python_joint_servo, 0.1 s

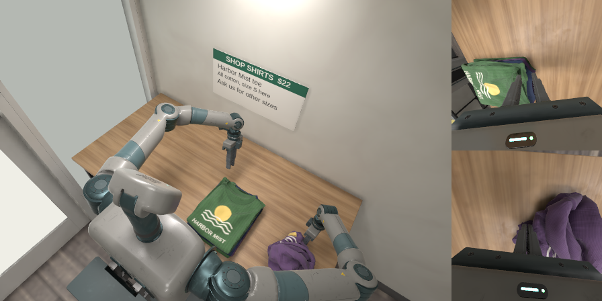R joints 66 50 -94 81 -95 73 -48, 572 -397 26, -17 3 -98, -97 17 17, 3. L joints 86 21 -106 66 -68 79 -47, 656 119 162, -30 -14 -94, 95 1 -31, 28. Torso joints 885. Base. Camera -66 -299 1319, 53 33 -78, 57 -82 4
right.servo_j([1.156, 0.881, -1.643, 1.421, -1.663, 1.273, -0.845])
right.gripper.move(0.003)
left.servo_j([1.492, 0.364, -1.849, 1.154, -1.188, 1.383, -0.827])
left.gripper.move(0.028)
torso.move(0.885)
base.move(0.000, 0.000, 0.000)

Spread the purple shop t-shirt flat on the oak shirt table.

right.servo_j([1.158, 0.885, -1.641, 1.428, -1.664, 1.272, -0.843])
right.gripper.move(0.004)
